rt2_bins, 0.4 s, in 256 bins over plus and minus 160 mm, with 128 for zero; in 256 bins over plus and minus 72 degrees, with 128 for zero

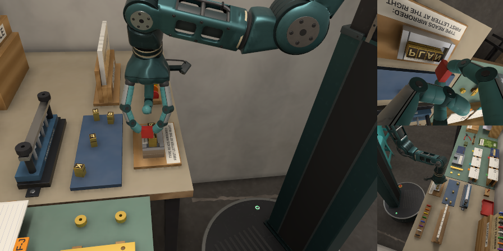R 407 -166 79, 17 32 -93, 42 83 36, 32, tips 0 29 106, 19 11 154, -19 11 154. Base. Camera 591 314 487, -40 -67 -62, -88 48 6

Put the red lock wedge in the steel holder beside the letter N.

0 123 134 127 128 128 138 226 128 128 128 128 128 128 128 128 128 128 128 128
